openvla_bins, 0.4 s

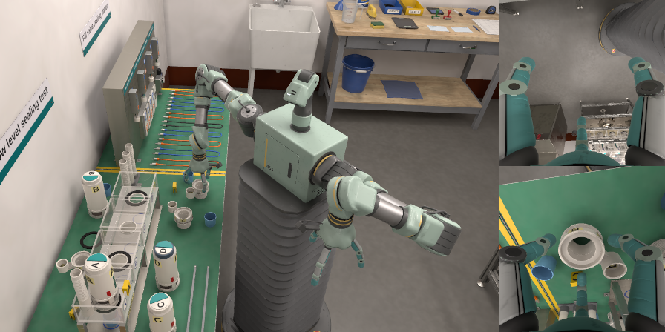R -227 77 2062, -5 77 63, -59 49 -64, 87, tips 0 -52 146, 45 26 146, -45 26 147. L 211 248 1175, -5 78 63, -43 -58 69, 142, tips 0 82 147, 71 -41 147, -71 -41 147. Base. Camera 1447, 5 -78 -63

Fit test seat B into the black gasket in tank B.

128 129 130 128 128 128 157 128 128 128 128 128 128 128 128 128 128 128 128 128 128 128 255 128 128 128 128 128 128 128 128 128 128 128 128
